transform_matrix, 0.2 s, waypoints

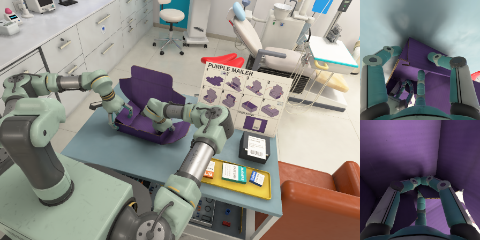R 590 -10 21, 47 -2 -88, 75 -52 41, 1, tips 0 -5 146, 6 4 146, -8 9 146. L 523 192 59, 22 -18 -96, 45 89 -6, 59, tips 0 27 145, 45 -24 147, -31 -14 146. Base. Camera -110 -294 809, 69 22 -69, 37 -92 9
right matrix: 0.461 0.754 0.468 0.590 0.857 -0.515 -0.015 -0.010 0.230 0.409 -0.883 0.021; gripper: 0.001; thumb: 0.000 -0.005 0.146; index: 0.006 0.004 0.146; middle: -0.008 0.009 0.146
left matrix: -0.868 0.446 0.219 0.523 0.414 0.893 -0.177 0.192 -0.274 -0.063 -0.960 0.059; gripper: 0.059; thumb: 0.000 0.027 0.145; index: 0.045 -0.024 0.147; middle: -0.031 -0.014 0.146
base: 0.000 0.000 0.000

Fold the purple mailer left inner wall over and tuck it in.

right matrix: 0.461 0.754 0.468 0.591 0.858 -0.514 -0.015 -0.009 0.229 0.409 -0.884 0.020; thumb: 0.000 0.004 0.141; index: -0.005 -0.003 0.139; middle: 0.003 -0.001 0.139
left matrix: -0.869 0.447 0.210 0.521 0.429 0.894 -0.128 0.194 -0.245 -0.021 -0.969 0.055; gripper: 0.042; thumb: 0.000 0.022 0.144; index: 0.042 -0.022 0.147; middle: -0.025 -0.011 0.144
